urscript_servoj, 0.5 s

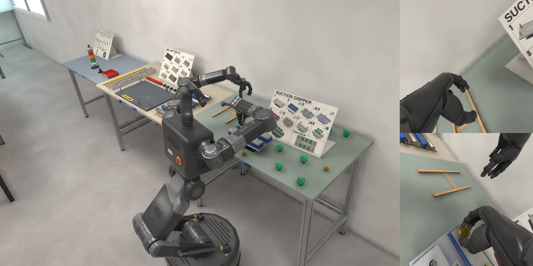R joints 111 6 -99 94 73 -61 61, 478 130 950, -1 -1 -100, 82 57 -1, 20, tips 16 30 124, 24 64 125, 5 64 125, -9 40 59, -21 40 53. L joints 111 46 -88 85 73 -77 46, 618 263 1043, 0 0 -100, -100 -9 0, 53, tips 15 -13 124, 23 -81 125, 7 -81 125, -10 -40 66, -21 -39 59. Torso joints 226. Base. Camera -577 -1288 2066, 39 74 -55, 85 -52 -11
servoj([1.9394, 0.1115, -1.7255, 1.6432, 1.2673, -1.0665, 1.0690]) # right
rq_move(203) # right
set_thumb([0.016, 0.030, 0.124]) # right
set_index([0.024, 0.064, 0.125]) # right
set_middle([0.005, 0.064, 0.125]) # right
set_ring([-0.009, 0.040, 0.059]) # right
set_little([-0.021, 0.040, 0.053]) # right
servoj([1.9431, 0.7989, -1.5446, 1.4885, 1.2785, -1.3394, 0.8051]) # left
rq_move(113) # left
set_thumb([0.015, -0.013, 0.124]) # left
set_index([0.023, -0.081, 0.125]) # left
set_middle([0.007, -0.081, 0.125]) # left
set_ring([-0.010, -0.040, 0.066]) # left
set_little([-0.021, -0.039, 0.059]) # left
set_torso([0.226])
set_base([0.000, 0.000, 0.0000])

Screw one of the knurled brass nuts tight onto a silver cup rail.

servoj([1.9316, -0.0958, -1.6880, 1.5118, 1.1949, -1.5685, 1.7639]) # right
rq_move(243) # right
set_thumb([0.018, 0.063, 0.109]) # right
set_index([0.022, 0.048, 0.119]) # right
set_middle([0.006, 0.048, 0.118]) # right
set_ring([-0.010, 0.042, 0.057]) # right
set_little([-0.021, 0.041, 0.051]) # right
servoj([1.9476, 0.7955, -1.5437, 1.4867, 1.2792, -1.3433, 0.8052]) # left
set_torso([0.225])
set_base([0.000, 0.000, -0.0002])
